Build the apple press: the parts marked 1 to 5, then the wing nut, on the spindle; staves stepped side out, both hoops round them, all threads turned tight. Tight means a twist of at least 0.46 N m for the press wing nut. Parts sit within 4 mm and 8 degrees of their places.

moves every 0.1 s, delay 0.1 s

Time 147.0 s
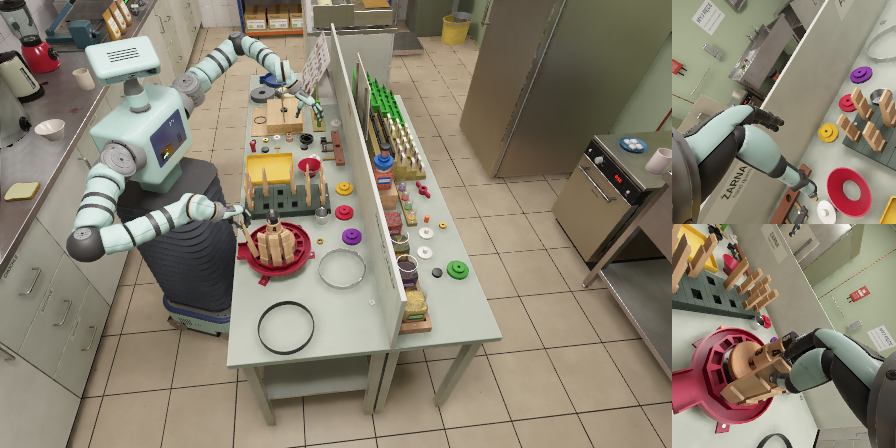C548 R423744469521598501579483559005t513531604i518549605m503548605e341694407 L473719596500600500403500524081t513510603i518411604m503410605e399670656

R499499500500499499500
R501503499501495497500
R502507498501492496500
R501506498500494497500
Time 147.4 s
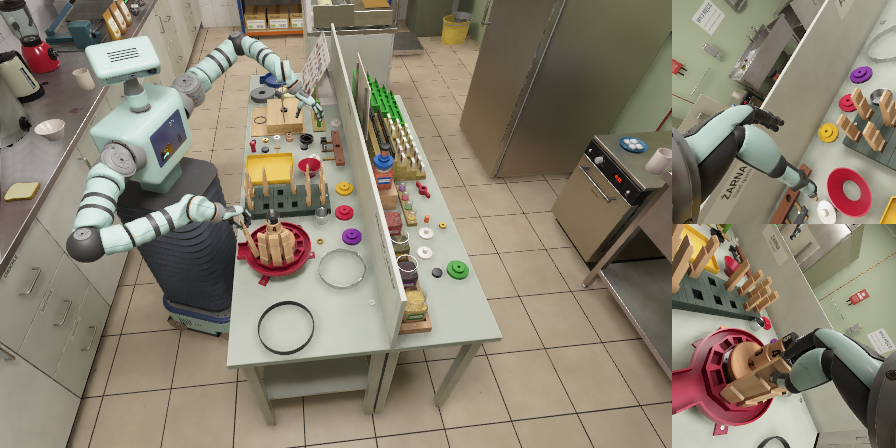C548 R423745469522597502577481561005t513531604i518549605m503548605e341695407 L473719596500600500403500524081t513510603i518411604m503410605e399670656

R499503499
R496501501
R494500502
R495500501501500501500
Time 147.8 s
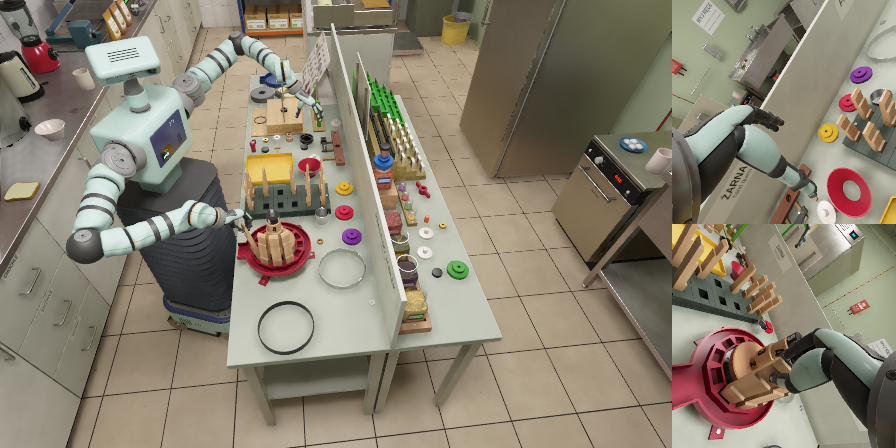C548 R423748469525597504573479565005t513531604i518549605m503548605e339696406 L473720596500600500403500524081t513510603i518411604m503410605e399670656

R498500499502500502500
R507501495503500507500
R516502494504500511500
R518503499501500510500
